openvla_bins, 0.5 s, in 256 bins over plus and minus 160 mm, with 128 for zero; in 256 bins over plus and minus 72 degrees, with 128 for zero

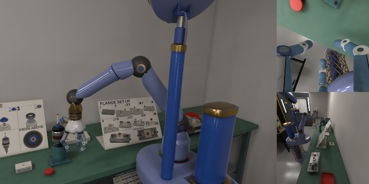R -300 268 995, -5 97 23, 87 -7 49, 52, tips 0 -34 147, 30 17 146, -29 17 146. Base. Camera 641, 5 -97 -23

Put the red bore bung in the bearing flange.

52 132 111 129 103 122 93 128 128 128 128 128 128 128 128 128 128 128 128
